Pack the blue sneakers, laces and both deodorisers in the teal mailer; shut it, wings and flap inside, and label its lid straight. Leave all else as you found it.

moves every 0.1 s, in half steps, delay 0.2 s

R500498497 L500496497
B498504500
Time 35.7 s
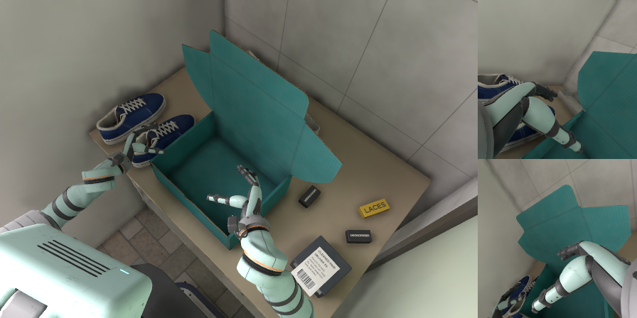C561 R496664327426532559565510576081t513490603i518589604m503590605e540709251 L444703381591523533535496406081t513510603i518411604m503411605e356722305

B495515501
B490528502
B485540502
R482494504 B482548503
B480552503
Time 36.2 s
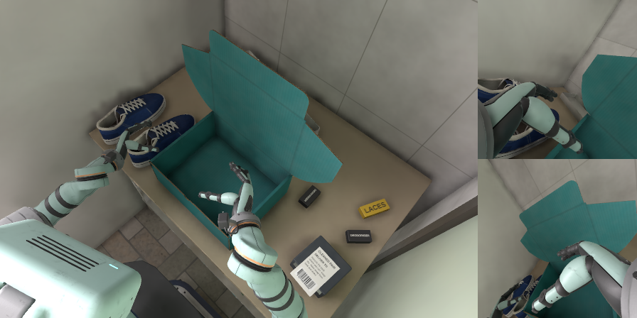C561 R489664330426532559564510576081t513490603i518589604m503590605e534709254 L436703383591524534536497407081t513510603i518411604m503411605e349722307

B480553503
B482548503
B485540502
L507496496 B489529502
B494515501
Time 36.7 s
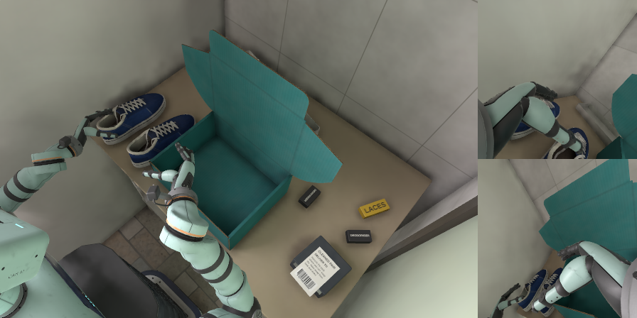C561 R458664342425533558564510577081t513490603i518589604m503590605e506709265 L405703395591523535537496407081t513510603i518411604m503411605e321722317

hold
hold
hold
hold
hold
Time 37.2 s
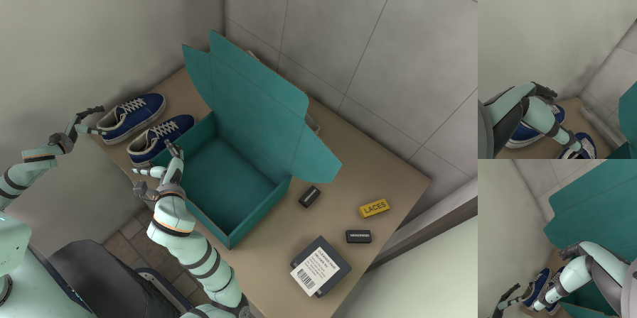C561 R454664343425532558564510577081t513490603i518589604m503590605e498709268 L400703396591524535537497407081t513510603i518411604m503411605e314722320

hold
hold
hold
hold
Lt500503499i500496498m500498499
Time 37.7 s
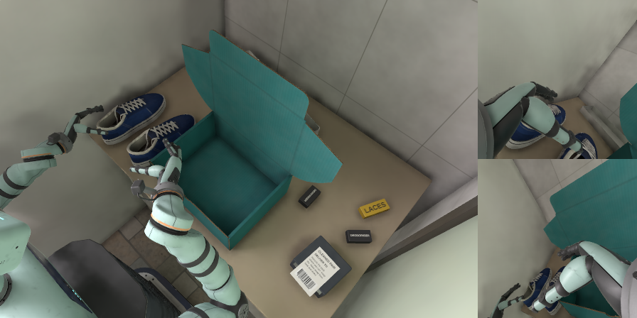C561 R453664344425532558563510577081t513490603i518589604m503590605e498709268 L399703396591523535537496407081t513510603i518411604m503411605e313722319

Lt500510495i500488494m500492496
Lt499516491i500482489m500488493
Lt499517488i500481487m500482488
Lt499512490i500486489
Lt499507493i500492492m500491492
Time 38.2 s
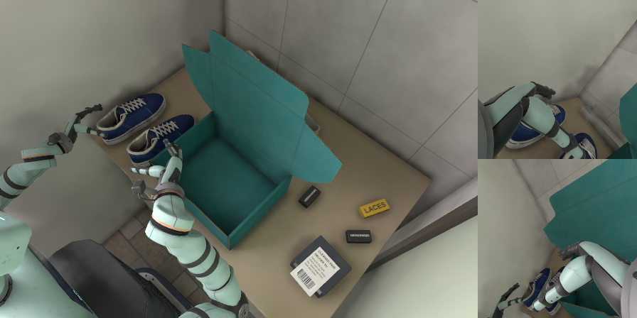C561 R453664344425532558563510577081t513490603i518589604m503590605e498709268 L399703396591523535537496407081t512522598i518401599m503402601e313722319

Lm500496496
Lt501502498
hold
R508502497497502497500 L507504501499498504500t501496504i500506505m500504504
R524510498494504492500 L523516505497494509500i500506504
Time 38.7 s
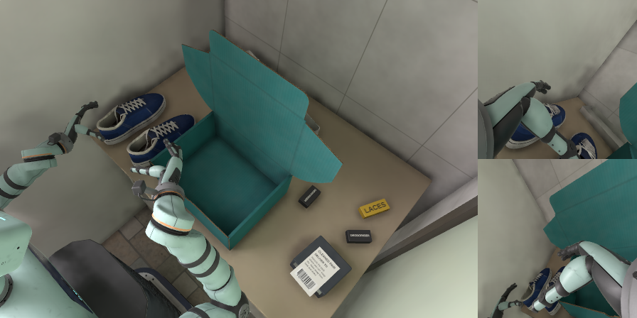C561 R453664344425532558563510577081t513490603i518589604m503590605e498709268 L399703396591523535537496407081t512531589i518390590m503390591e313722319

R547520501491508486500 L540530511492490514500i500506505m500505504
R571532502486512480500 L555542518488486521500t500497502i500503502m500504503
R583538500483514478500 L564544520485484527500e600536541
R589540500483518478500 L565540516482484530500t500498501e607528542
R586542500483520478500 L561532515482486530500t500500499i500502501m500501500
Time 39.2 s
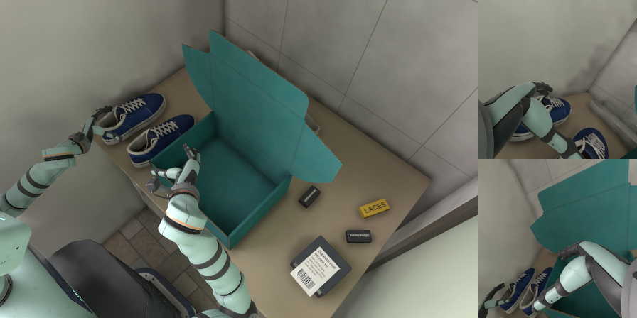C561 R465671344434546559570508571081t513490603i518589604m503590605e503707264 L409712400583538541546495411081t512527593i518397595m503395596e326728324

R585542499484520479500 L557526513481488529500t500494503i500506503m500504501
R588540499486522480500e510502473 L554518511478488529500t500499501i500501500m500501500
R589540497488524483500 L551510508476488530500t500495503i500504502m500503501e615496528
R589540497490524485500 L545500508476490530500t500489506i500508503m500504502e601482537
R589540495491526486500 L541492507476492527500t501485507i500511504m500506502e591474541
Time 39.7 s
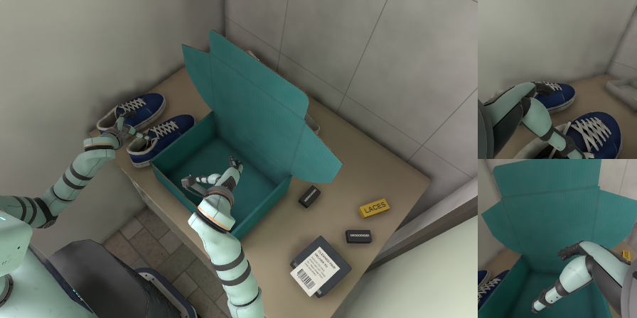C561 R491684345457566561583503555081t513490603i518589604m503590605e509705255 L425722405563566540558493419081t513523595i518400597m503398597e356733333

R589538492494530492500 L540490505478490526500t501488506i500508503e591468533
R588536488496534496500 L542492502481488526500t500510495i500490496m500495498e598466517
R582530482500534497500 L540492499483490523500
R575526478503534500500 L527490495487494516500
R558518478504528501500 L514490494494498509500
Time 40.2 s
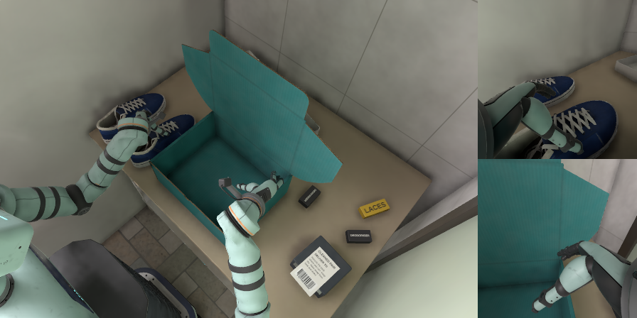C561 R517695343479573565595499531081t513490603i518589604m503590605e510707247 L437722406540587529567493426081t513515600i518404599m503401598e383726341

R537510480504520501500 Lm500499500
R518502487504512501500 L497496500500500500500
R504498496503506500500
L497498500
hold
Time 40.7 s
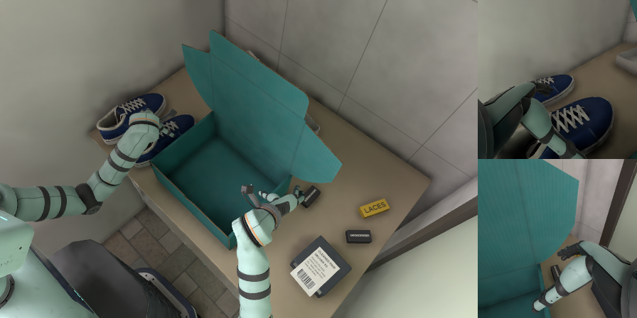C561 R530700338491571570599500512081t513490603i518589604m503590605e508710242 L440721405535590525569494428081t513525595i518397596m503396597e392723340

hold
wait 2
R496494499 L496496499
R496492499 L496494499
R496494499
hold
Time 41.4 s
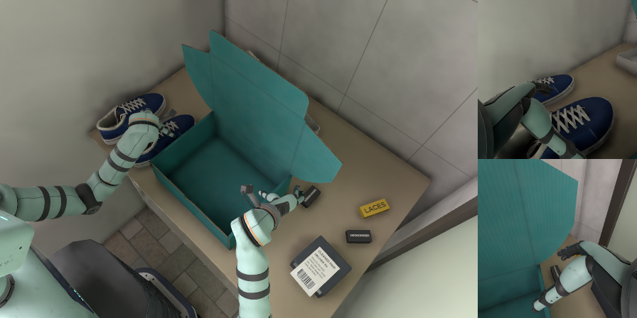C561 R530699338492571570599500511081t513490603i518589604m503590605e508710243 L440721405535590525569494428081t513525595i518397596m503396597e392723340

hold
L497516497
L497536494
L497546494
L497548494e470512502
L497542494e475508503
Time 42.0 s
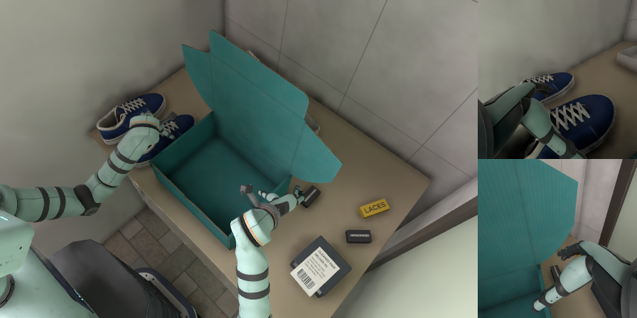C561 R530699338492571570599500511081t513490603i518589604m503590605e508710243 L440725405534590526569494428081t513525595i518397596m503396597e390724339

L499532496e483506500
L497516497e493502502
L497502500e499500504
L499498499e501498504
Lt500497502i500504503m500503502
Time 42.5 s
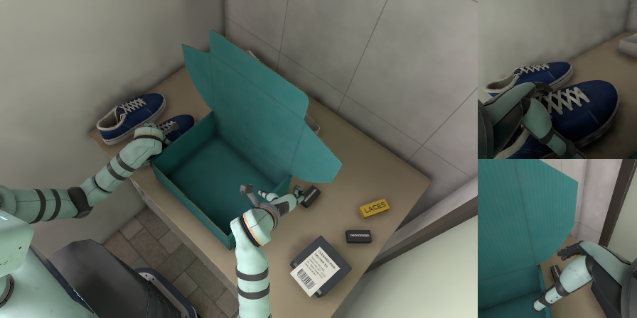C561 R530699338492571570599500511081t513490603i518589604m503590605e508710243 L439735404534590525569494428081t513525595i518397596m503396597e384727339

Lt500492505i500510506m500508506
Lt500488507i500514508m500512508
Li500514507m500512507
Li500512505m500513504
Lt500497502i500499500m500501500
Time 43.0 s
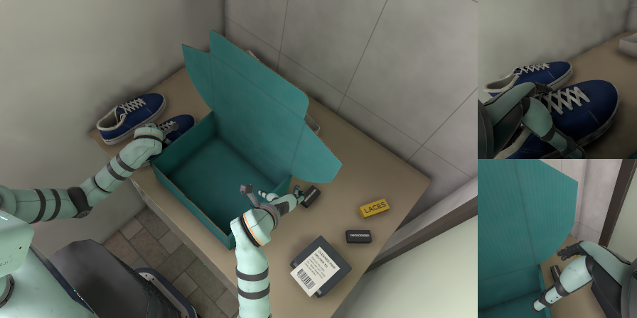C561 R530699338492571570599500511081t513490603i518589604m503590605e508710243 L439735404534590525569494428081t513515601i518408603m503406604e384727339

Lt500494503
Lt500489503
Lt500488502
Lt500492501i500500499
Lt500489502i500510503m500504501
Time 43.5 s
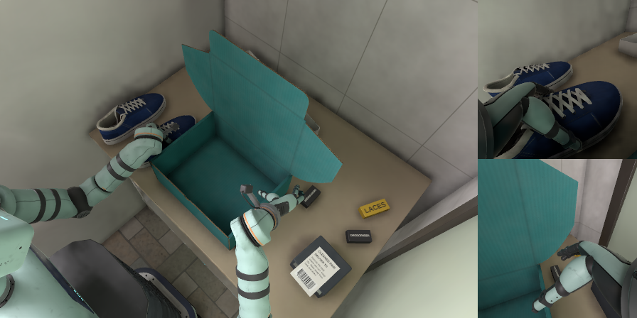C561 R530699338492571570599500511081t513490603i518589604m503590605e508710243 L440735404534590525569494428081t513507604i518407603m503408604e384727339

Lt501473502i499521506m500512502
Lt502455497i499531505m500518502
Lt503452494i499532504m500518501
hold
Lt503450493
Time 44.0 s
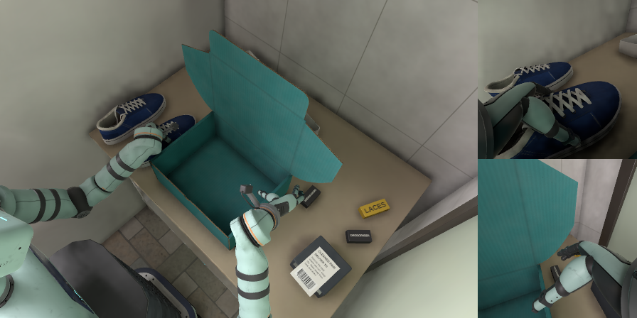C561 R530699338492571570599500511081t513490603i518589604m503590605e508710243 L439735404534590526569494428080t513504605i518412605m503411605e384727339

hold
Lt503451494m501514501
hold
L501498499
L501482499
L499460499
L499436499i498527503
L499422496
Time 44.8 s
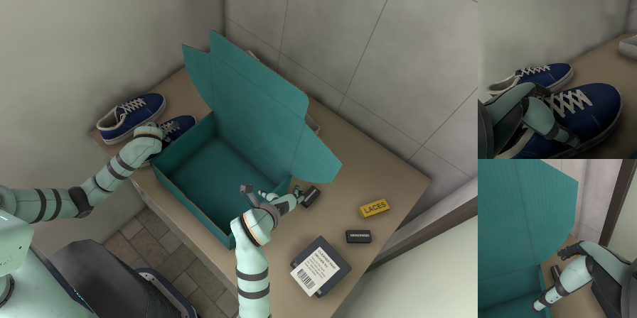C561 R530699338492571570599500511081t513490603i518589604m503590605e508710243 L440733404534590526569494428079t512505605i518413605m503412605e385727339

L497434497e535480507
L499456499e521484510
L499476499
hold
hold
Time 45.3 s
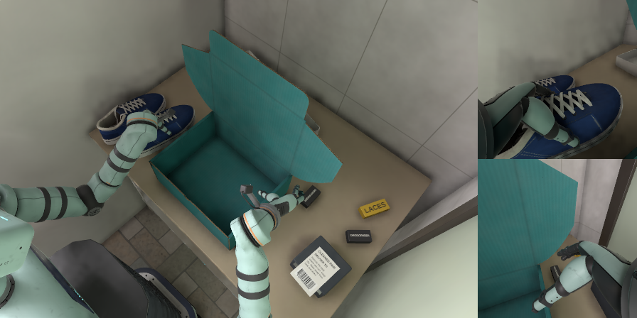C561 R530699338492571570599500511081t513490603i518589604m503590605e508710243 L440718404535590525569494428079t512505604i518413605m503412605e394723339

Lt505450494i498526503
L496492499
L494472497503506497500
L494450497503514494500
L503432489506522491500
L518420476510530490500e514486514
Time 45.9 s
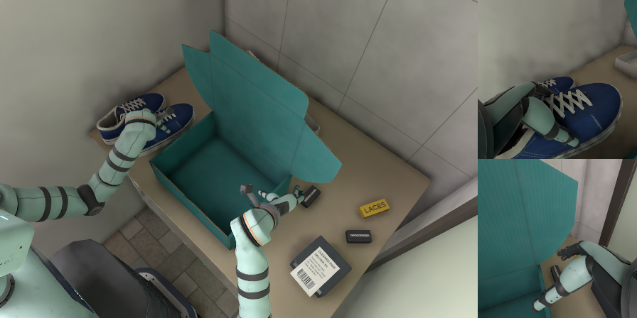C561 R530699338492571570599500511081t513490603i518589604m503590605e508710243 L439714404537590525566494425079t512505605i518413605m503412605e395722340

L536422463510534493500e519482512
L552434453508536494500
L566448447508536494500e520482508
L573460445508536494500e513484518
L576472445506538497500e510484518
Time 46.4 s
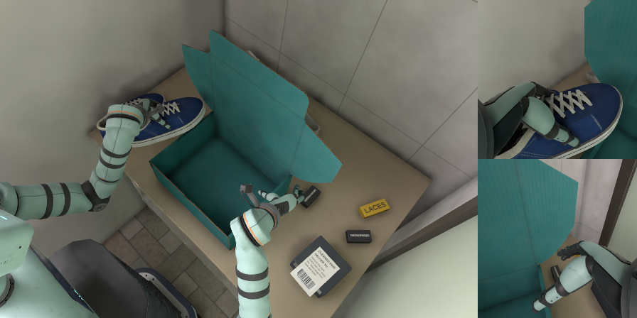C561 R530699338492571570599500511081t513490603i518589604m503590605e508710243 L447697396549585519543496410079t512505605i518413605m503412605e399718341

L577482447504538499500e509484517
L574492450506536500500t505449493i498525503e503482523
L573502454504538501500e491478544
L570510459503538500500e478468565
L563518467501538501500e475462568
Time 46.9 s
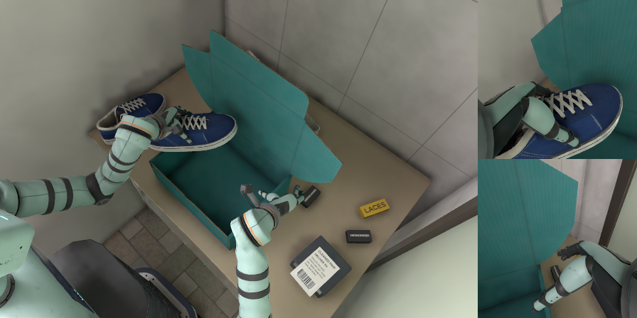C561 R530699338492571570599500511081t513490603i518589604m503590605e508710243 L470691381555584507510502400079t512505605i518413605m503412605e402714345

L556526474501538504500e481466554
L551532480501538504500
L546536487499538504500
L541540492500538506500
L533546498500536506500
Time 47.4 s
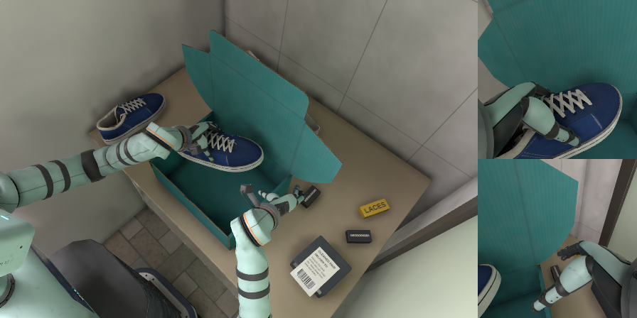C561 R530699338492571570599500511081t513490603i518589604m503590605e508710243 L488698371550586489473504404079t513504605i517413605m503412605e399705359

L526554505500536506500
L520556514502534507500
L513556518502532507500t503448493i500524503
L506552514500522506500
L499548510500512503500
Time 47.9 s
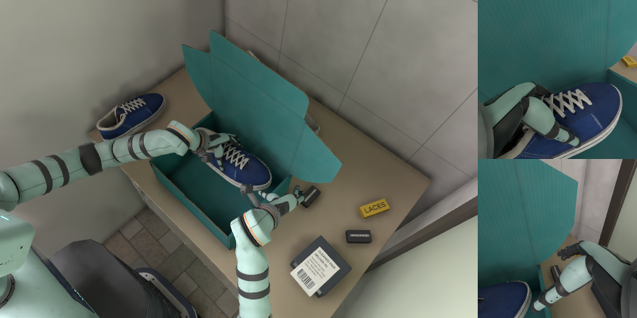C561 R530699338492571570599500511081t513490603i518589604m503590605e508710243 L498715371535590473438501421079t513504605i517413605m503412605e397702363

L497546506501506501500
L497542503
L496538501
L497532500t502459498i499518503m501510500
L496516499t501487502i499506502m500503500
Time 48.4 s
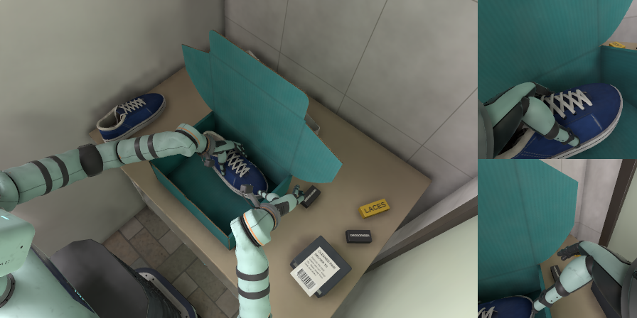C561 R530699338492571570599500511081t513490603i518589604m503590605e508710243 L499728373530591470431499427079t512504605i518413605m503412605e396704362

Lt500501500i500499500m500499500
Li500499500m500499500
Lt500501500i500498499m500498500
L499496499t500502500i500497499m500497499
Lt500505498i500494497m500495497
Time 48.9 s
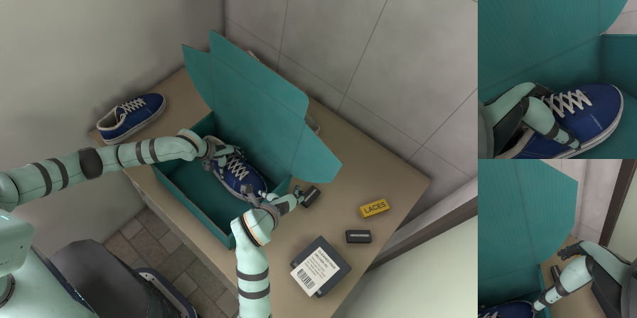C561 R530699338492571570599500511081t513490603i518589604m503590605e508710243 L498733373530591471432499427081t512506604i518412605m503411605e395706360

Lt501507497i500496498m500496498
Lm500499499
Lt501504498
hold
hold
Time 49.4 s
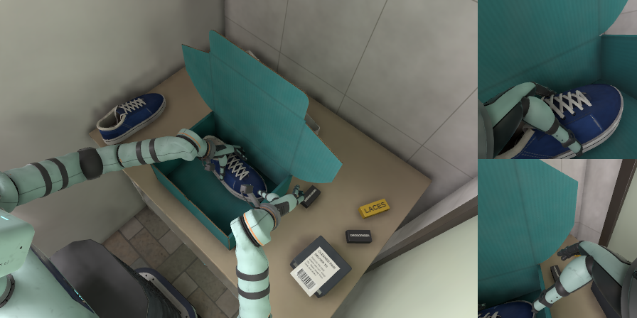C561 R530699338492571570599500511081t513490603i518589604m503590605e508710243 L499733373530591471432499427081t512514601i518410604m503406603e396706360

Lt500501500
hold
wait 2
Lt500499500
hold
hold
